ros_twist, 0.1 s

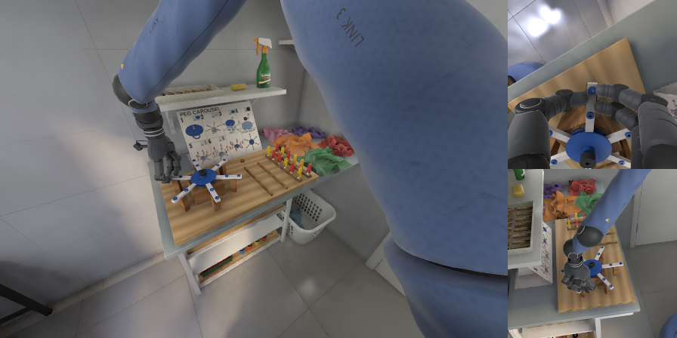R 728 218 98, 0 -2 -100, 99 -17 0, 9, tips 0 -17 159, 15 14 160, -15 14 160. Base. Head -10 35. Camera 142 -16 516, 81 -14 -58, -17 -99 0

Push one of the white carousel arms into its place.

twist: {linear: {x: -0.015, y: 0.002, z: 0.000}, angular: {x: 0.00, y: 0.00, z: 0.08}}
gripper: {position: 0.000}
thumb: {thumb_x: 0.000, thumb_y: 0.011, thumb_z: -0.010}
index: {index_x: 0.000, index_y: -0.010, index_z: -0.010}
middle: {middle_x: 0.000, middle_y: 0.000, middle_z: 0.000}
cmd_vel: {linear: {x: 0.000, y: 0.000}, angular: {z: 0.00}}
head: {pan: 0.00, tilt: 0.00}
